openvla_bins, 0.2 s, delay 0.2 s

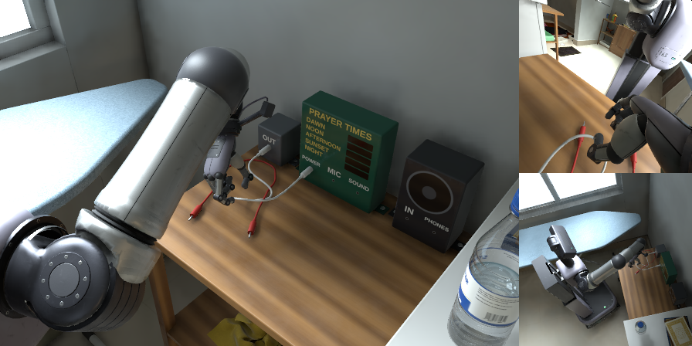R -36 43 945, 42 80 42, -56 60 -57, 18, tips 14 18 90, 14 61 91, 5 37 63, -8 34 56. Base. Camera 1473, -1 -78 -63

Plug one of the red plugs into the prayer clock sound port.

130 127 134 127 160 149 57 128 128 128 128 128 128 128 128 128 128 128 128 128 128 128
